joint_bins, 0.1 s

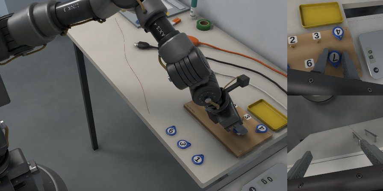R joints 131 -17 -122 76 -53 48 -172, 504 85 118, 0 0 -100, 0 100 0, 110. L joints -50 135 12 80 -50 -3 4, 574 698 42, 25 56 -79, 91 -42 0, 31. Torso joints 604. Camera 954 127 755, -61 39 -69, 54 84 -1

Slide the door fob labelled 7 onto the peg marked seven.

128 128 128 128 128 128 128 255 127 128 128 128 128 127 128 0 128
